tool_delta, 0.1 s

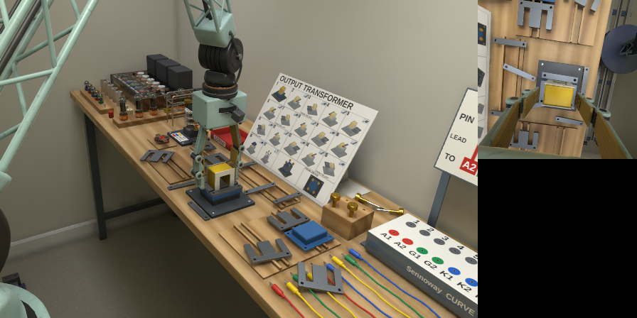R -34 570 1031, 0 100 1, -83 0 -55, 95. Camera 639, 2 45 89, 100 -5 0

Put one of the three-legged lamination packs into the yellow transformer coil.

R504500500500501500494
